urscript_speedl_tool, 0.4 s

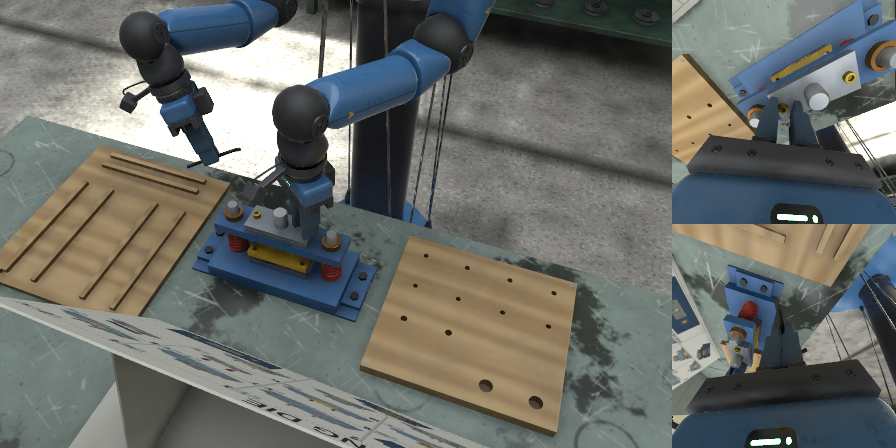R -215 714 780, 34 92 -20, -6 23 97, 5. L -43 723 628, 0 100 0, -51 0 86, 20. Base. Camera 842, 1 75 66, 100 -1 0

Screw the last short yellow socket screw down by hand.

speedl(in_tool([0.000, 0.000, 0.000, 0.00, 0.00, 0.00]), a=5) # right
rq_move(255) # right
speedl(in_tool([0.000, -0.001, 0.001, 0.00, 0.00, -0.06]), a=5) # left
rq_move(255) # left
set_base([0.000, 0.000, 0.000])
